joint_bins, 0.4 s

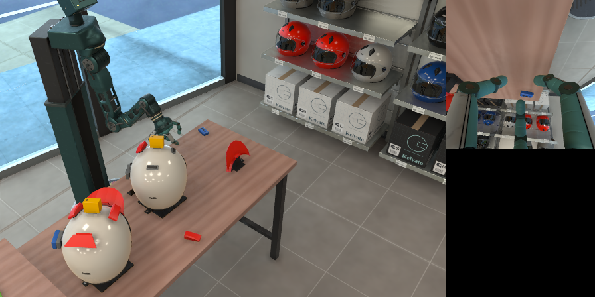R joints 13 3 134 -9 -98 -125, 439 -38 99, 32 35 -88, -49 86 16, 53, tips 0 -35 152, 30 18 153, -30 17 152. Torso joints 611. Base. Camera 998 -1718 1424, -14 77 -62, 99 17 -1

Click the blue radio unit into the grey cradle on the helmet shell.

63 176 64 77 115 135 92 128 128 128 128 128 128 128 128 128 128 128 128 128
